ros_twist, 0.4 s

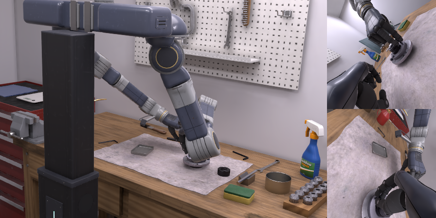R 446 -80 73, 12 -10 -99, 28 96 -7, 0, tips 15 37 125, 24 52 125, 6 53 125, -10 42 58, -22 41 52. L 571 21 56, 30 -41 -86, 9 91 -41, 8, tips 17 -31 106, 18 -64 107, 7 -44 74, -10 -40 66, -21 -39 59. Base. Camera -932 -956 677, 78 57 -26, 60 -80 4

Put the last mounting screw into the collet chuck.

right_twist: {linear: {x: 0.001, y: 0.000, z: -0.005}, angular: {x: 0.00, y: 0.00, z: 0.00}}
right_gripper: {position: 0.000}
right_thumb: {thumb_x: 0.000, thumb_y: 0.000, thumb_z: 0.000}
right_index: {index_x: 0.000, index_y: 0.000, index_z: 0.000}
right_middle: {middle_x: 0.000, middle_y: 0.000, middle_z: 0.000}
right_ring: {ring_x: 0.000, ring_y: 0.000, ring_z: 0.000}
right_little: {little_x: 0.000, little_y: 0.000, little_z: 0.000}
left_twist: {linear: {x: 0.000, y: 0.000, z: 0.000}, angular: {x: 0.00, y: 0.00, z: 0.00}}
left_gripper: {position: 0.008}
left_thumb: {thumb_x: 0.000, thumb_y: 0.000, thumb_z: 0.000}
left_index: {index_x: 0.000, index_y: 0.000, index_z: 0.000}
left_middle: {middle_x: 0.000, middle_y: 0.000, middle_z: 0.000}
left_ring: {ring_x: 0.000, ring_y: 0.000, ring_z: 0.000}
left_little: {little_x: 0.000, little_y: 0.000, little_z: 0.000}
cmd_vel: {linear: {x: 0.000, y: 0.000}, angular: {z: 0.000}}
